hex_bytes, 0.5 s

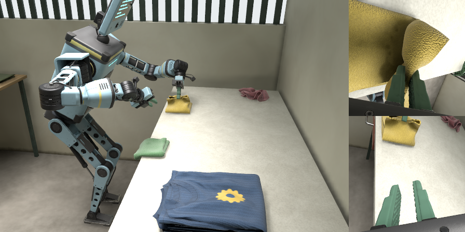R -106 561 1397, 48 55 69, 81 -58 -10, 20. L 29 658 1732, -7 79 -61, -11 -61 -79, 8. Base. Camera 1540, 0 41 91, 100 0 0

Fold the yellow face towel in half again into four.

800800800800800800D1F7F86817D062A803801F57800800800
